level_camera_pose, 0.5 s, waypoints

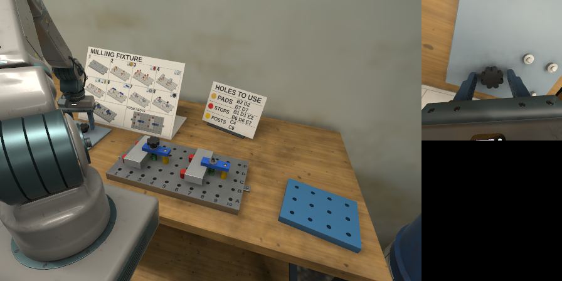R -445 519 757, -1 100 0, -99 -1 -17, 56. Base. Camera 552, 5 58 81, 100 -9 0
R389630439499600500401499483056 B500500500

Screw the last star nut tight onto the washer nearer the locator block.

R389630439499600500401499484026
